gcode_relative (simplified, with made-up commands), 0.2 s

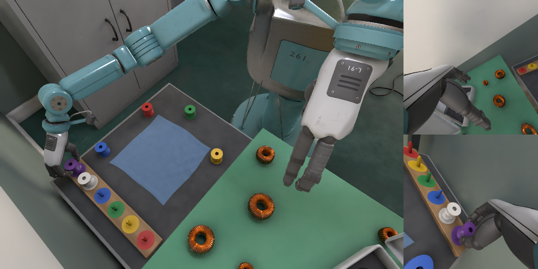R 635 -585 660, 0 0 -100, 100 1 0, 29, tips 15 22 124, 21 66 125, 4 67 125. L 567 -25 1040, 0 0 -100, -100 0 0, 96, tips 15 12 123, 21 -106 124, 4 -106 125. Base. Camera 775 -92 1358, -47 -20 -86, -35 93 -2

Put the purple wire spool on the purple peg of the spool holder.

T1 G91 G1 X0.1 Y0.3 Z-6.6 A0.0 B0.0 C0.0 S15.3
T1 M100 (thumb) -0.6 -15.6 3.9
T1 M100 (index) 0.6 8.2 2.8
T1 M100 (middle) -0.3 4.0 1.0
